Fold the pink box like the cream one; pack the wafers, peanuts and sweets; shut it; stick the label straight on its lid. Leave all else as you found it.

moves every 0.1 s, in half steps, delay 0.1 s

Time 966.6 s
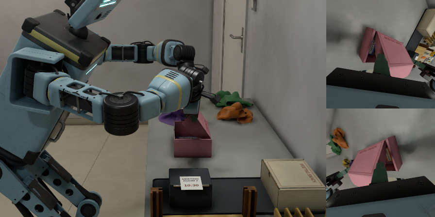C517 R529626628513583555484556419000e473590539 L528626676510583445513444418000e479591770

R473556515 L471556485e489520507
R477554515 L475554486e492518503
R484546515 L483546487
R490532509 L490532492
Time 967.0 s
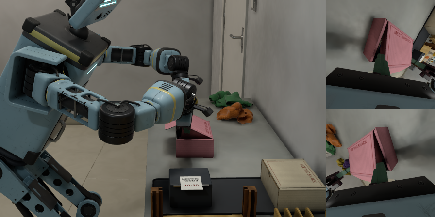C517 R524636628512583555484556419000e470595536 L523635675510583445513444418000e476595772

R494514487 L496514511
R496494466499498502500 L501500532500504500500
R491458467487496501500e497464486 L520492531504512500500
R484426481477494500500e515438501 L540490513506520502500
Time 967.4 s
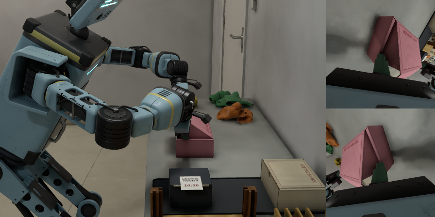C517 R522640625511582556484557419000e467597534 L521640678508582444512443419000e474596774

R483412489470492501500e526428516 L551498496506524502500
R481414495467492503500e532428529 L549506489506520500500
R481426512466492500500 L531506490504512500500
R481440533466492500500
